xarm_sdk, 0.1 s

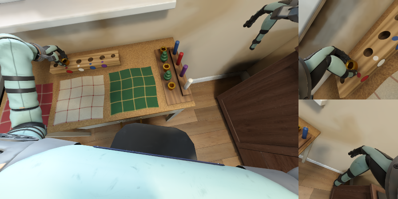R 519 -280 984, 0 0 -100, 100 0 0, 81, tips 13 -10 103, 18 89 104, 3 90 105. L 464 495 822, 0 1 -100, -97 -23 0, 28, tips 13 -17 104, 17 -59 106, 3 -57 105. Base. Head 7 59. Camera 166 9 1259, 31 6 -95, 12 -99 -3
right.set_servo_cartesian([519.4, -279.6, 984.1, -179.9, 0.0, 90.0])
right.set_gripper_position(850)
right.move_thumb(12.6, -10.3, 103.3)
right.move_index(17.8, 89.0, 104.3)
right.move_middle(3.4, 89.6, 105.3)
left.set_servo_cartesian([464.1, 495.1, 822.0, 179.8, 0.6, -76.6])
left.set_gripper_position(300)
left.move_thumb(13.4, -16.9, 104.4)
left.move_index(17.1, -58.6, 105.6)
left.move_middle(3.2, -57.5, 105.1)
base.move(0.0, 0.0, 0.0)
head.move(7.3, 59.2)

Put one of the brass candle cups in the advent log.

right.set_servo_cartesian([519.3, -279.4, 984.2, -179.9, 0.0, 90.0])
left.set_servo_cartesian([464.0, 495.2, 817.3, 179.9, 0.6, -76.6])
left.set_gripper_position(145)
left.move_thumb(13.7, -36.9, 99.5)
left.move_index(17.1, -44.6, 101.4)
left.move_middle(3.6, -51.2, 103.2)
